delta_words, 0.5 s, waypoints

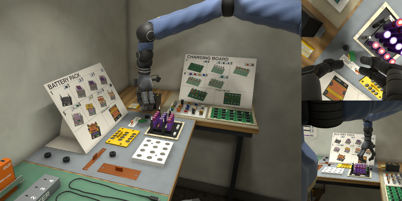R -31 446 1074, -2 100 3, 36 4 -93, 39, tips 0 -32 159, 15 30 160, -15 30 160. Base. Camera 1320, 0 35 94, 100 -1 0

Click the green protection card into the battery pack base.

R down 16 tipaway 0 open 1t500500500i500501500m500501500 B500500500
